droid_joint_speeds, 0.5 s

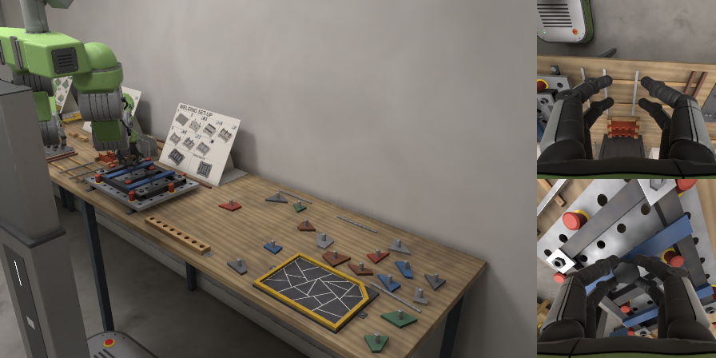R joints -52 37 33 25 141 117 -131, 441 259 103, 0 0 -100, 80 -60 0, 19, tips 18 -18 147, 18 18 147, -18 19 147, -18 -19 147. L joints 61 -22 89 44 57 -144 -95, 276 552 155, -1 0 -100, 2 100 0, 39, tips 18 27 146, 18 -28 146, -18 -27 146, -18 27 146. Torso joints 795. Base. Camera -631 -1396 873, 70 58 -41, 64 -77 0

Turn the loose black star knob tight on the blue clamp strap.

[0.00, -0.02, -0.06, 0.12, -0.04, 0.06, 0.68, 1.00, 0.001, 0.042, -0.014, 0.000, -0.055, -0.022, 0.000, -0.057, -0.023, 0.000, 0.059, -0.024, 0.00, 0.00, 0.00, 0.00, 0.00, 0.00, 0.00, 0.70, 0.000, 0.000, 0.000, 0.000, 0.000, 0.000, 0.000, 0.000, 0.000, 0.000, 0.000, 0.000, 0.000, 0.000, 0.000, 0.000]
